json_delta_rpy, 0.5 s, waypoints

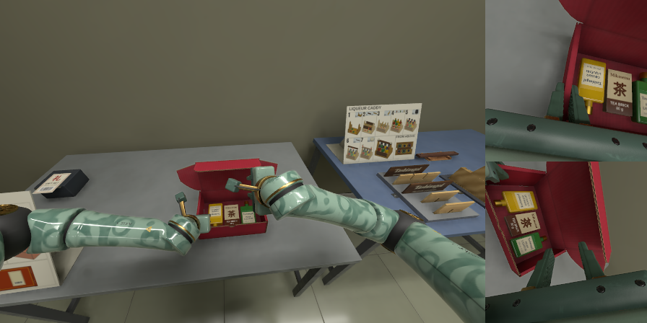R 471 -65 228, 71 18 -68, 69 -1 72, 39. L 474 122 70, 64 1 -77, 0 -100 0, 9. Base. Camera 151 -8 602, 76 -7 -65, -9 -100 0

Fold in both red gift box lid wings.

{"right": {"position": {"x": -2.6, "y": -97.9, "z": 0.2}, "rotation": {"roll": -0.4, "pitch": 1.1, "yaw": -0.1}, "grip": 0.08}, "left": {"position": {"x": -11.3, "y": 1.4, "z": 30.7}, "rotation": {"roll": 0.0, "pitch": 9.5, "yaw": 0.5}, "grip": 0.33}, "base": {"forward": -0.1, "left": 0.0, "turn_left": 0.0}}
